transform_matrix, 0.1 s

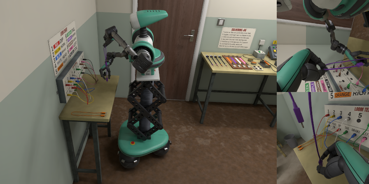R 312 103 958, -35 59 -73, 84 54 3, 10, tips 15 30 124, 15 65 125, 7 44 74, -10 40 66, -21 39 60. L 311 136 1244, 62 -26 -74, 34 94 -4, 0, tips 10 -47 122, 20 -47 124, 7 -45 63, -10 -43 56, -22 -42 51. Base. Camera 35 1625 1768, 1 -85 -52, -100 -3 4
right matrix: -0.409 0.844 -0.348 0.312 0.607 0.536 0.587 0.103 0.681 0.029 -0.732 0.958; gripper: 0.010; thumb: 0.015 0.030 0.124; index: 0.015 0.065 0.125; middle: 0.007 0.044 0.074; ring: -0.010 0.040 0.066; little: -0.021 0.039 0.060
left matrix: -0.710 0.342 0.616 0.311 0.228 0.939 -0.259 0.136 -0.667 -0.043 -0.744 1.244; gripper: 0.000; thumb: 0.010 -0.047 0.122; index: 0.020 -0.047 0.124; middle: 0.007 -0.045 0.063; ring: -0.010 -0.043 0.056; little: -0.022 -0.042 0.051
base: 0.000 0.000 0.000

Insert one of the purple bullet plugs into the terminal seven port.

right matrix: -0.409 0.844 -0.347 0.312 0.607 0.536 0.587 0.103 0.681 0.029 -0.732 0.958; gripper: 0.003; thumb: 0.015 0.034 0.124; index: 0.016 0.061 0.125; little: -0.022 0.039 0.060
left thumb: 0.017 -0.060 0.117; index: 0.019 -0.034 0.118
